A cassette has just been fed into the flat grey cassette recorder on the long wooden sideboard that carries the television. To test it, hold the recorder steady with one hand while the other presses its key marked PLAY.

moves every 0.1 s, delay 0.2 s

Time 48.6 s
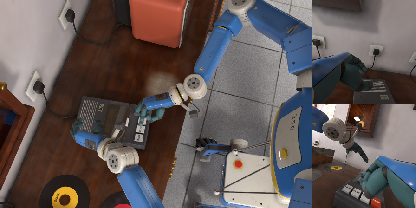C569 R491787340452572449414451511000t522544581i517547624m506544574e579748431 L446779339489563577599507508036t515479625i521428625m504427626e525739235

R500505499 L495521505498510504500
R501503499 L498514501498506503500
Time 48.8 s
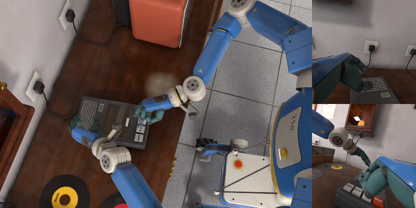C569 R490789339452572449414451511000t522544581i517547624m506544574e579750430 L444786343495565576599512497036t515479624i521428625m504427626e523738242

R501501499 L500507499
hold
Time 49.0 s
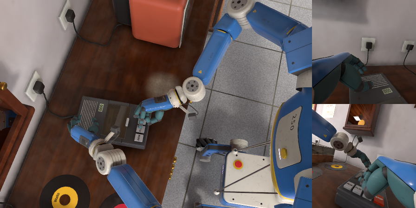C569 R490791339452572449414451511000t522544581i517547624m506544574e579751429 L443790344498566575598514490036t515479624i521428625m504428625e521735247

L501498499500500500500
R501498499
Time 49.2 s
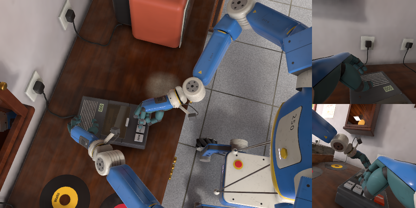C569 R490791339452572449414451511000t522544581i517547624m506544574e579751429 L443792344498567575598515489036t515479624i521428625m504427625e521735248

hold
L502499500
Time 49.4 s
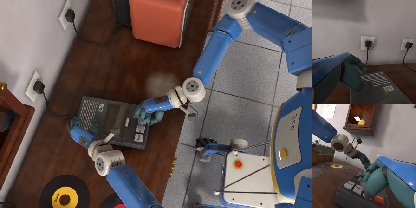C569 R490791339452572449414451511000t522544581i517547624m506544574e579751429 L443791343499567575598515488036t515479624i521428625m504427625e521734248

hold
L502504499
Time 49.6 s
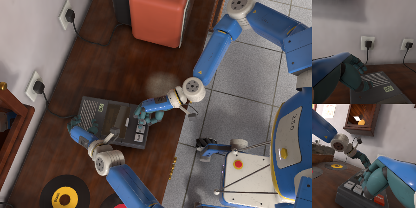C569 R490791339452572449414451511000t522544581i517547624m506544574e579751429 L443791344499567575598515488036t515479624i521428625m504427625e521734249

L503512499
L503515499
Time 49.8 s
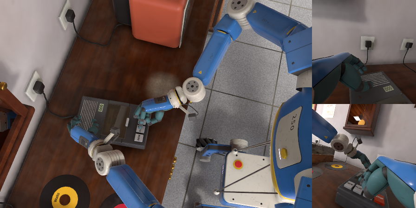C569 R490791339452572449414451511000t522544581i517547624m506544574e579751429 L443792344499567575598515488036t515479624i521428625m504427625e521734249

L502513499
L501508498
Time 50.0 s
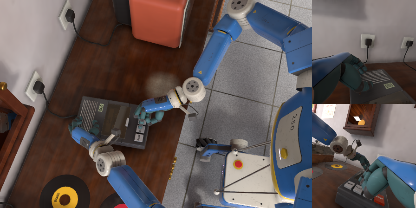C569 R490791339452572449414451511000t522544581i517547624m506544574e579751429 L443795344499567575598515488036t515479624i521428625m504427625e521736249

L501508499t498501500m499499501
hold
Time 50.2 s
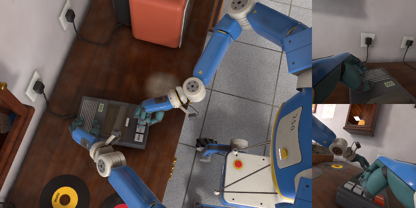C569 R491791339452572449414451511000t522544581i517547624m506544574e579751429 L443796344498566575598516488035t517478624i521428625m505428624e522738250

R499500500500500499500 Lt496502500
R499500500 Lt496502501
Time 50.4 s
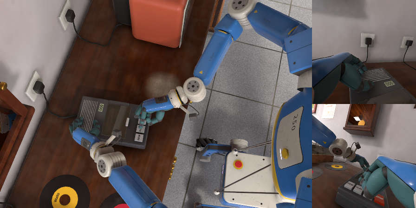C569 R491791339452572449414450511000t522544581i517547624m506544574e579751429 L443796344498566575598516488035t517478624i521428625m505428624e522738250

Lm498499502
R499504499 L501508499t495502501
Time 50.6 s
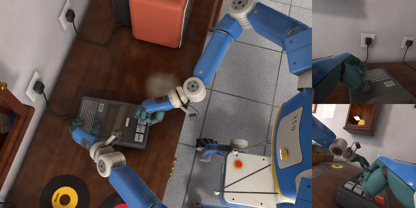C569 R491791339453572449413451511000t522544581i517547624m506544574e579751429 L443796344498566575598516488035t517478624i521428625m505428624e522738251

R499512499 L501509499
R499515499 L501509499t494502500
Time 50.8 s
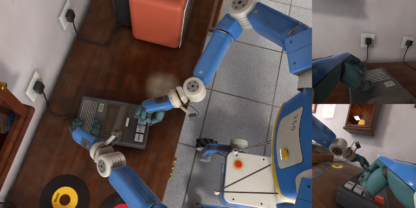C569 R491791339453572449414451511000t522544581i517547624m506544574e579751429 L443796344498566575598516488035t517478625i521428625m505428625e522738251

R499513500e501507496 L501508499
R499510500e500504497 Lm498498501
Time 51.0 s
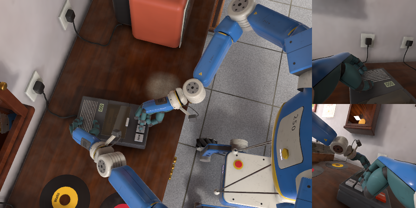C569 R491794339453572449413451511000t522544581i517547624m506544574e579753428 L443796344498566575598516488035t517478625i521428625m504428625e522738251

R499507500
R499505500 Lt494503499
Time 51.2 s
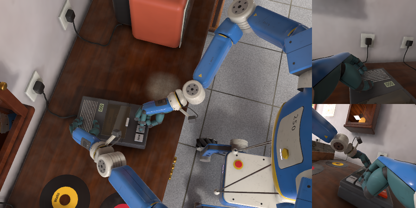C569 R491797339453572449414451511000t522544581i517547624m506544574e580755427 L443796344498566575598516489035t517478625i521428625m504428625e522738250

R499505500 L501508498t493503499m499497501
R499501500
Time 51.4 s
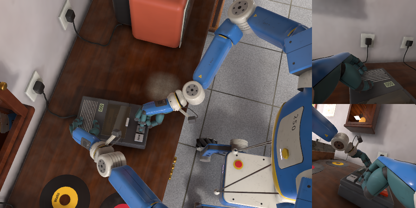C569 R491797339452572449414451511000t522544581i517547624m506544574e580755427 L443796344498566575598516489035t516478625i521428625m504428625e522738251

R499495500
R499488500 Lt494504500
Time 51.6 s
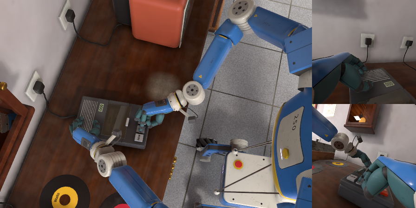C569 R491797339452572449414451511000t522544581i517547624m506544574e580756427 L443796344498566575598516489035t516478624i521428625m504427625e522738251

R499482500i499501500 Lm499498502
R499483500 L501507498
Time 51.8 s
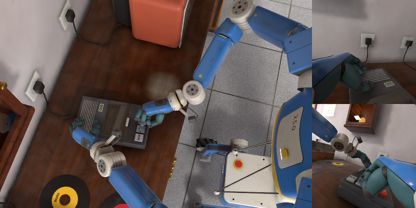C569 R491796339453572449413451511000t522544581i517547624m506544574e580755427 L443796344498566575598516489035t516478624i521428625m504428625e522738250

Ri500501500 Lt493504501
Lm499497501
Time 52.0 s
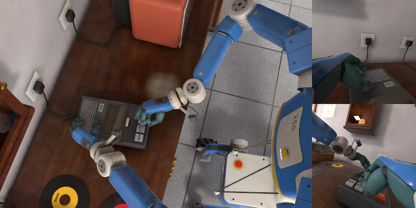C569 R491792339453572449414451511000t522544581i517547624m506544574e579753428 L443796344498566575598516489035t516479624i521428625m504428625e522738250

hold
Ri500502501
